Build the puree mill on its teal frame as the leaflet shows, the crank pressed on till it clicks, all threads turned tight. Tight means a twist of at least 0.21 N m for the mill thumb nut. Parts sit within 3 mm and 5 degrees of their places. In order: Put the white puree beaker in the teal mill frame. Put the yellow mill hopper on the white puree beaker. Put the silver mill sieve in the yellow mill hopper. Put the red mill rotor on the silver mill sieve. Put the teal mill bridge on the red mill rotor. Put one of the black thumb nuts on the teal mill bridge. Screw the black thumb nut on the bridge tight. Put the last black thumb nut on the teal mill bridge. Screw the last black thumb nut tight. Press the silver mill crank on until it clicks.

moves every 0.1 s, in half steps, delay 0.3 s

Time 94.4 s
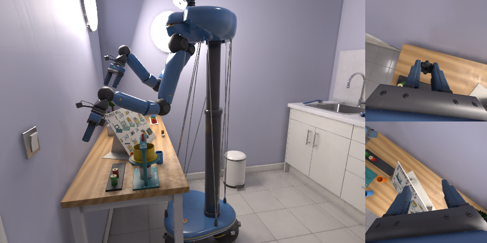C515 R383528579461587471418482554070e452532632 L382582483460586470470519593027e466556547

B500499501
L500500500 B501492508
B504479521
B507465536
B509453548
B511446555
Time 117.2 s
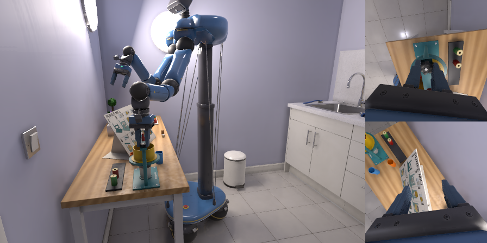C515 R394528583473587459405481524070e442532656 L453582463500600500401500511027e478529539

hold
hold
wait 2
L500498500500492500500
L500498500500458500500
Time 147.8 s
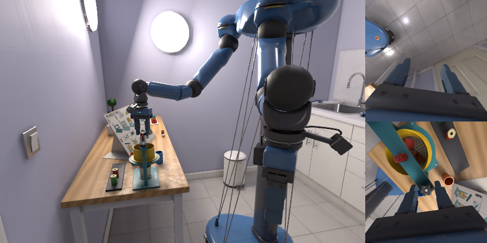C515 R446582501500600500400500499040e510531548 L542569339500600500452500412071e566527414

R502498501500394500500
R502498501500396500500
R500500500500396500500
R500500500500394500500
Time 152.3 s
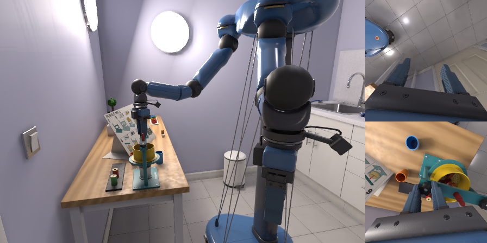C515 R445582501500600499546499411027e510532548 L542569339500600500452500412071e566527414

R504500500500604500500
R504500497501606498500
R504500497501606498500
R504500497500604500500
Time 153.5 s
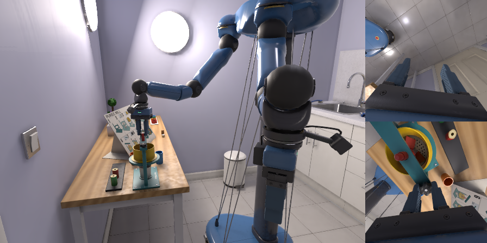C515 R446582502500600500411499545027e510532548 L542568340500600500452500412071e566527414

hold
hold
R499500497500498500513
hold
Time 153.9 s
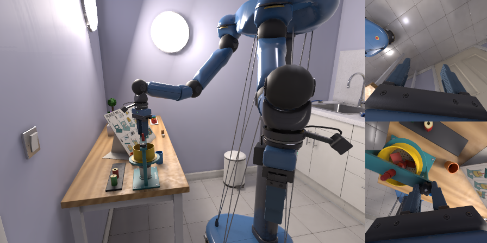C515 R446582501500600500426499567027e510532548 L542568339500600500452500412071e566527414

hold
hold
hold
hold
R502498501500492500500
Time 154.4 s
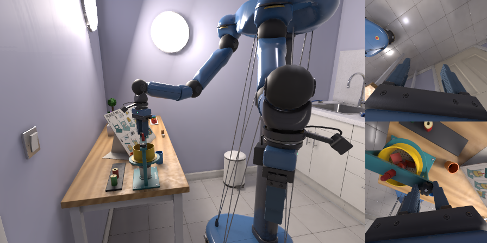C515 R446582501500600500426499567040e510532548 L542569339500600500452500412071e566527414

R502498501500456500500
R500498500500416500500
R500500500500398500500
R500500500500394500500
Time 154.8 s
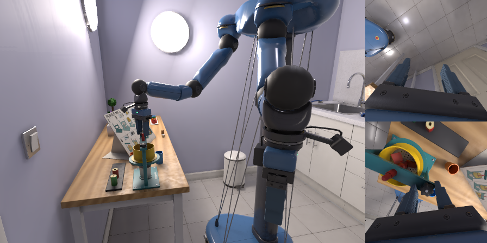C515 R446582501500600501417499555040e510532548 L542569339500600500452500412071e566527414

R500500500500394500500
R500498500500396500500
R501498503500396500500
R501500503500396500500
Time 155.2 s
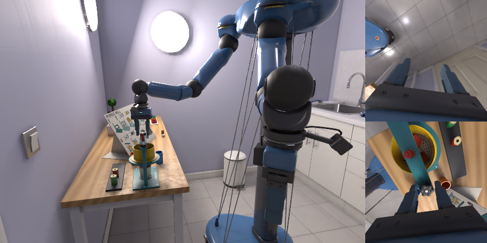C515 R446582501499600500405499470040e510532548 L542569339500600500452500412071e566527414

R500500500501394498500
R500500500501394498500
R500500500500396500500
R500500500500396500500
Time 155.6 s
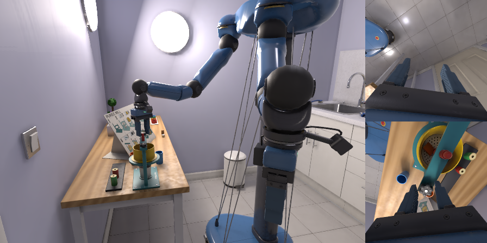C515 R446582501500600500447500415040e510532548 L542568339500600500452500412071e566527414

R502498501500394500500
R502498501500394500500
R502500501500396500500
R500500500500396500500
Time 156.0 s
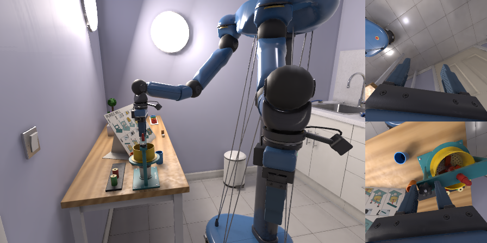C515 R446582501500600500525500403040e510532548 L542569339500600500452500412071e566527414

R500500500500396500500
R500498500500394500500
R500498500500394500500
R500500500500396500500
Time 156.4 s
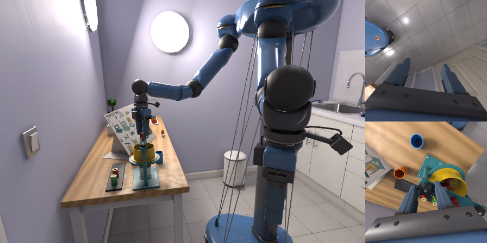C515 R446582501500600500587500450040e510532548 L542569339500600500452500412071e566527414

R502500501500396500500
R502498501500394500500
R500498500500394500500
R500500500500396500500
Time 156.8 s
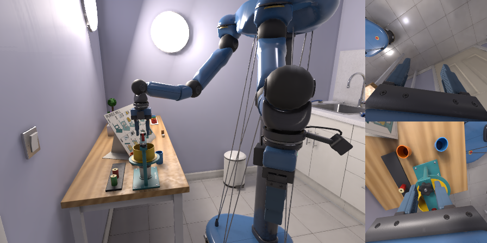C515 R446582501500600500596500528040e510532548 L542569339500600500452500412071e566527414

R500500500500396500500
R500500500500402500500
R500498500500440500500
R499498502500480500500
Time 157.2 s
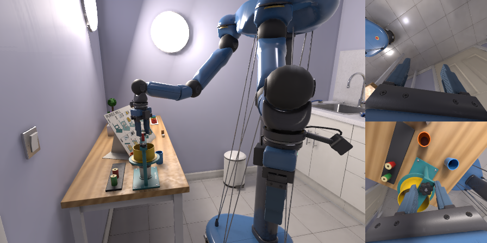C515 R446582501501600500546500589040e510531548 L542569339500600500452500412071e566527414

hold
R502500501500500500477
hold
hold
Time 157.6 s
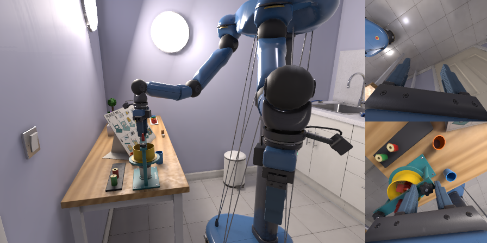C515 R446582501501600500521499598040e510531548 L542569339500600500452500412071e566527414

hold
hold
hold
R500500500500508500500
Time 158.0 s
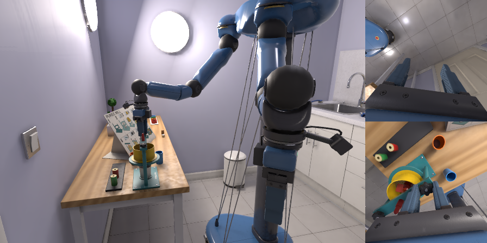C515 R446582501501600501521499598027e510531548 L542569339500600500452500412071e566527414

R500500500500544500500
R500500500499584502500
R500500500499602502500
R500500500500604500500
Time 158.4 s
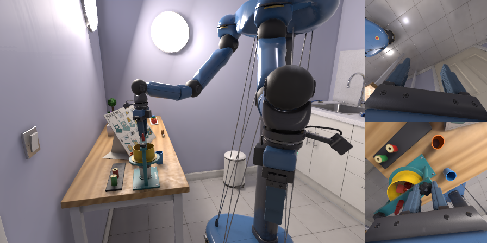C515 R446582501501600500535499594027e510531548 L542569339500600500452500412071e566527414

R500500500500606500500
R500500500500606500500
R502500501500604500500
R502500501500606500500
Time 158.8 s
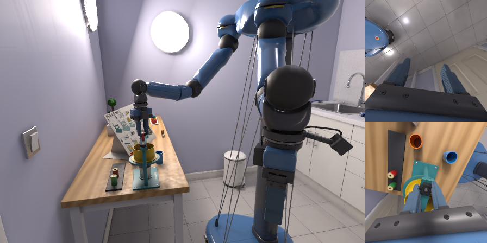C515 R446582501501600500591500541027e510531548 L542569339500600500452500412071e566527414

R502500501500606500500
R502500501500604500500
R502500501500604500500
R502500501500606500500
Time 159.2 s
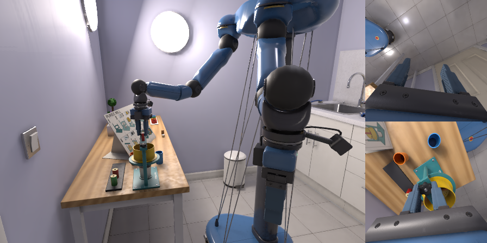C515 R446582501500600499593499462027e510531548 L542569339500600500452500412071e566527414

R504500502500606500500
R504500500500604500500
R504500500500604500500
R504500500500606500500
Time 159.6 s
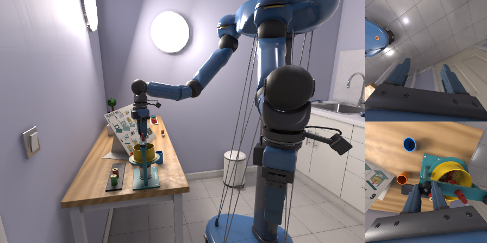C515 R445582501500600499537499407027e510532548 L542569339500600500452500412071e566527414

R503500499501606498500
R503500499501604498500
R504500497500604500500
R504500497500606500500
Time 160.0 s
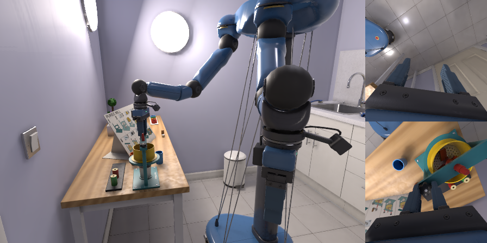C515 R445582501500600499459499409027e510532548 L542568339500600500452500412071e566527414

R504500497500606500500
R504500497500604500500
R502500496501604498500
R502500496501606498500
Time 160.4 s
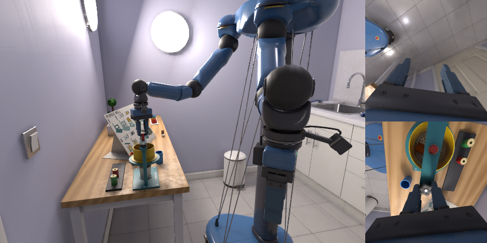C515 R446582501499600500403499476027e511532548 L542568340500600500452500412071e566527414

R502500496500606500500
R502500496500598500500
R501500498500560500500
hold
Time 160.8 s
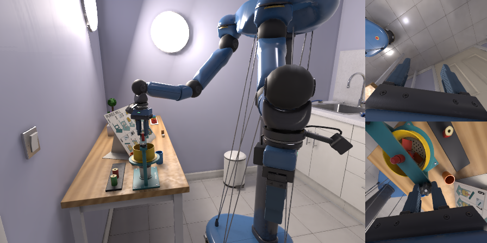C515 R446582501500600500411499545027e510532548 L542568339500600500452500412071e566527414

hold
R499500497500500500500
hold
R499500497500500500513
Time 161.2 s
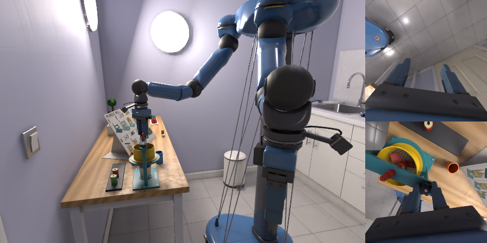C515 R446582501500600501426499567027e510532548 L542568339500600500452500412071e566527414

hold
hold
hold
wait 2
R502498501500492500500
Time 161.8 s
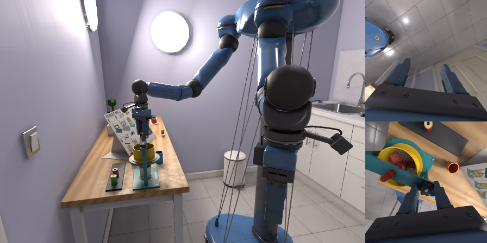C515 R446583501500600501426499567040e510532548 L542569339500600500452500412071e566527414

R502498501500456500500
R502498501500418500500
R500498500500400500500
R500500500500398500500
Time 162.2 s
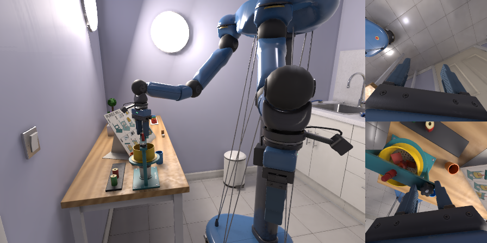C515 R446582501500600501417499556040e510531548 L542569339500600500452500412071e566527414

R500500500500398500500
R500500500500398500500
R499500502500398500500
R501500503501398498500
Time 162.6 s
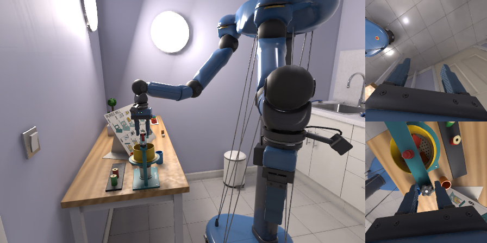C515 R446582501499600500402499482040e511532548 L542569339500600500452500412071e566527414

R502500501501396498500
R500498500498396499500
R500498500498398499500
R500500500500398500500
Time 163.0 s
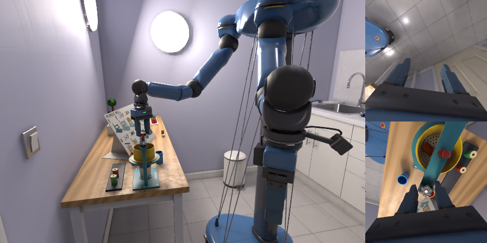C515 R446582501500600500443500418040e510532548 L542569339500600500452500412071e566527414

R500500500500398500500
R500498500500398500500
R502498501500398500500
R502500501500406500500
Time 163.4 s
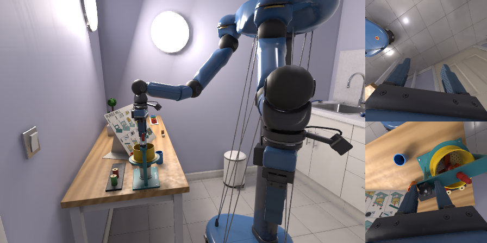C515 R446582501500600500518500402040e510532548 L542569339500600500452500412071e566527414

R500500500500440500500
hold
hold
R502500501500500500478
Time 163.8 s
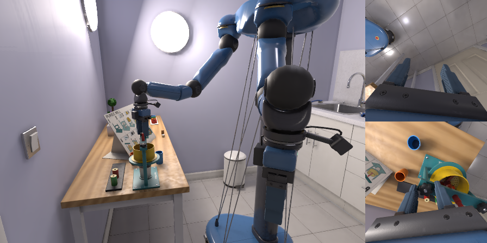C515 R446582501500600500574500433040e510531548 L542569339500600500452500412071e566527414

hold
hold
R500498500
hold
hold
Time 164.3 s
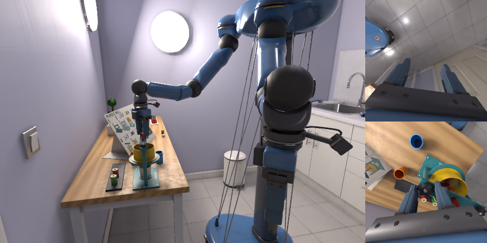C515 R446582501500600500574500433028e510532548 L542569339500600500452500412071e566527414

R501498498500508500500
R501498498500542500500
R501498498500578500500
R501498498500594500500
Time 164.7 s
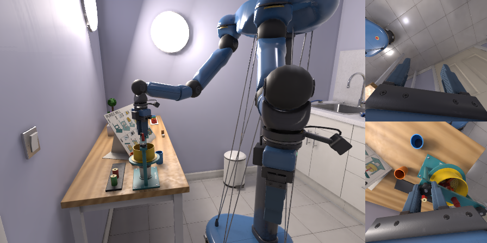C515 R446582501500600500570500428027e510532548 L542568339500600500452500412071e566527414

R501498498500596500500
R501498498500596500500
R501498498500598500500
R501498498500598500500
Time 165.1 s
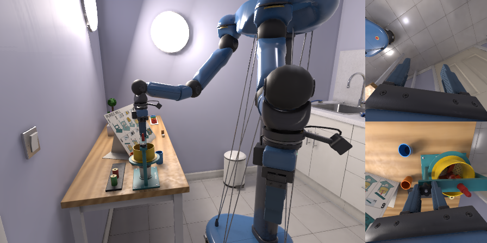C515 R446583501500600500507500400027e510532548 L542568339500600500452500412071e566527414

R501498498500598500500
R501498498500598500500
R501498498500596500500
R501498498500596500500
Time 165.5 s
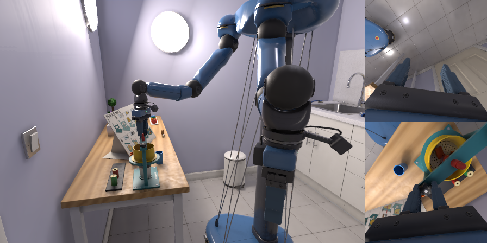C515 R446583501500600500445500416027e510532548 L542568339500600500452500412071e566527414

R501498498502594501500
R501498498502576501500
R501498498500554500500
R501498498500530500500
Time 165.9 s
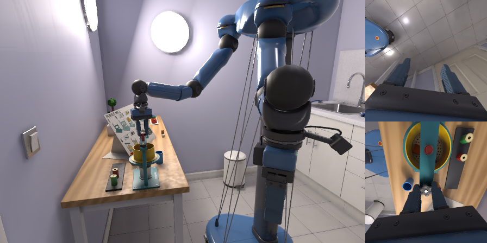C515 R446583501500600500404500474027e510532548 L542568339500600500452500412071e566527414

hold
R502498501
hold
hold
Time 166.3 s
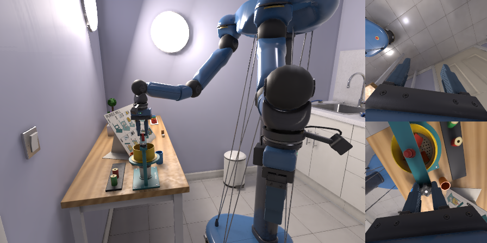C515 R446583501500600501400500497027e510531548 L542569339500600500452500412071e566527414

R502498501500514500500
R502498501500522500500
R502498501500518500500
hold
hold
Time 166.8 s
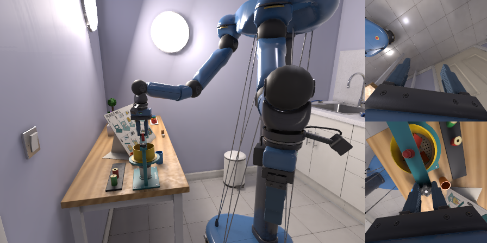C515 R446583501500600501400500503027e510531548 L542569339500600500452500412071e566527414

R502498501500504500515
hold
hold
hold
hold
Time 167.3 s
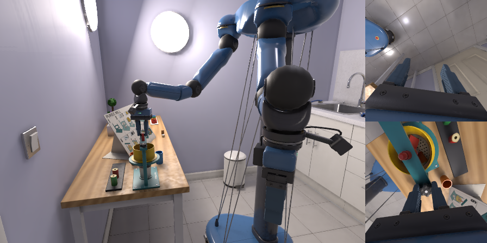C515 R446583501500600501400500507027e510531548 L542569339500600500452500412071e566527414

hold
R500496500
R500480500
R499464502499502502500
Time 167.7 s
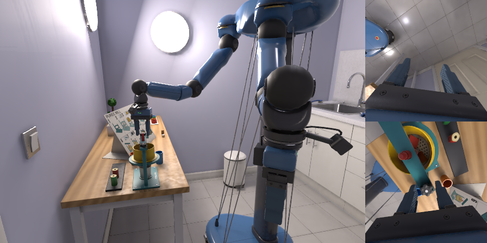C515 R446582501500600501400500508042e510531548 L542569339500600500452500412071e566527414

R499462518496508507500
R501470539495514513500
R503488563493520517500
R505504580489526521497
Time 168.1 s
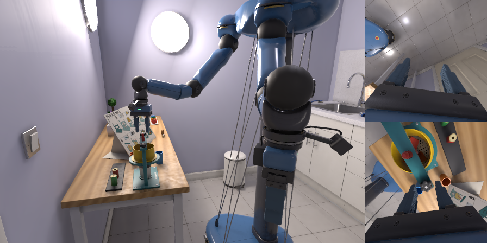C515 R445576502497600499401497511042e511533549 L542569339500600500452500412071e566527414

R503516590487528525500
R503524592487528525500
R501528591486530522500
R503530592484530521495
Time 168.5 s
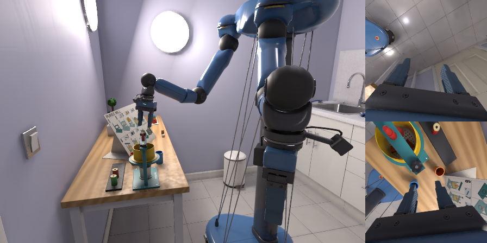C515 R446576519481598493406484530042e522546562 L542569339500600500452500412071e566527414

R503534595484530521500
R502538597483532518500
R502542601484534517500
R503546604486534513500
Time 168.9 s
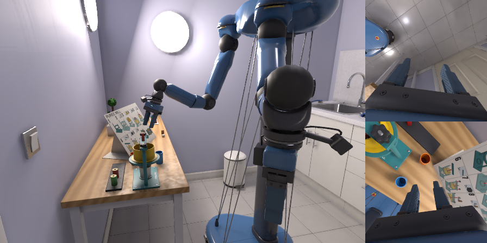C515 R446583540463592488419474553034e537557576 L542569339500600500452500412071e566527414

R505550605489536508500
R505552605489538503500
R506548608488540501500
R508540611489538499500
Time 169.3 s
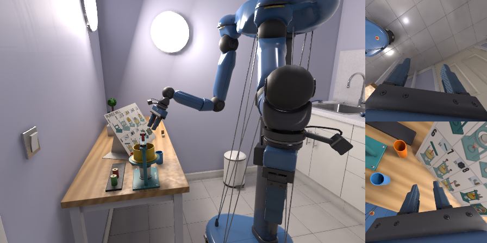C515 R447594565451586490442475578034e552561585 L542568339500600500452500412071e566527414

R509530614489538499500
R511526615488538496500
R513522616488538496500
R513518616488538498500
